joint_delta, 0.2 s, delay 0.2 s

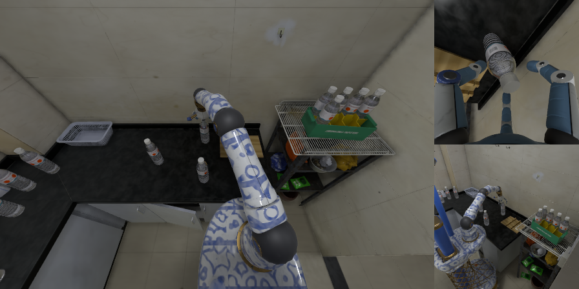R joints -22 58 -1 55 -6 48 19, 718 237 210, 33 4 -94, 94 9 34, 79, tips 0 -48 147, 41 24 147, -41 24 147. Torso joints 583. Base. Head 0 52. Camera 16 151 850, 62 0 -78, 0 -100 0

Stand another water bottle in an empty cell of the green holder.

R498540497513499446507501t500500500i500500500m499500500 B500500500 E499500
